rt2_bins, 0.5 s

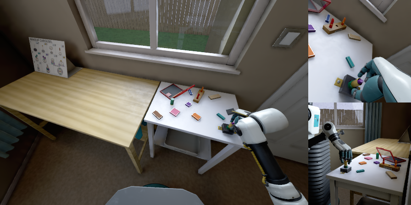R 477 -397 61, 3 -1 -100, 92 -39 3, 19, tips 15 23 125, 16 71 125, 6 43 74, -10 41 65, -22 40 58. Base. Camera 146 -1 564, 69 4 -73, 4 -100 -1

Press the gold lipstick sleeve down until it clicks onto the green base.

0 128 128 158 128 128 128 206 128 128 128 128 128 128 128 128 128 128 127 129 128 127 129 128 128 128
